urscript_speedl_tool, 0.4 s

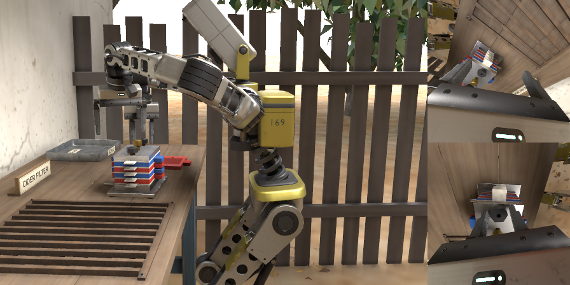R -235 313 1488, 0 100 0, 99 0 17, 44. L -259 231 1255, -6 98 20, -95 0 -32, 110. Base. Camera 461, 0 21 98, 100 0 0

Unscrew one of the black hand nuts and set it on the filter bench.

speedl(in_tool([-0.001, 0.000, -0.001, -0.01, 0.00, 2.10]), a=5) # right
rq_move(152) # right
speedl(in_tool([0.000, 0.000, 0.000, 0.00, 0.00, 0.00]), a=5) # left
rq_move(0) # left
set_base([0.000, 0.000, 0.000])
